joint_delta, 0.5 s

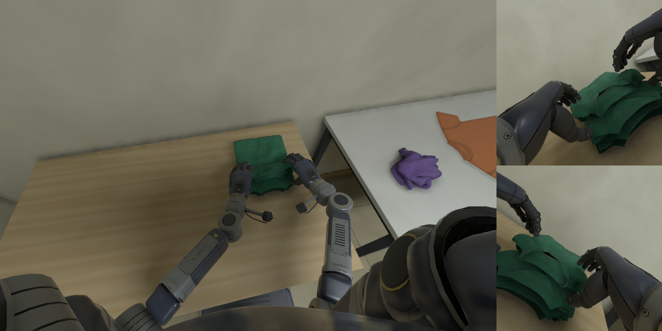R joints 40 -9 -13 88 78 -45 -86, 492 -213 894, 56 26 -79, 77 20 61, 64, tips 15 7 124, 21 87 125, 4 86 125, -12 87 122, -28 89 109. L joints -45 -2 1 82 -77 -28 89, 475 -55 895, 58 -22 -79, -78 14 -61, 65, tips 15 -7 124, 21 -87 126, 4 -87 125, -12 -87 122, -28 -89 109. Torso joints 698. Base. Camera 102 -9 1547, 55 -6 -83, -11 -99 0

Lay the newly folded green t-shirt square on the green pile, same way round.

R456571453526191500854499t500499500i500499500m500500500r500500500l500500500 L536570523512919444096501t501501500i500499499m500500500r500501500l500501500 B500500500
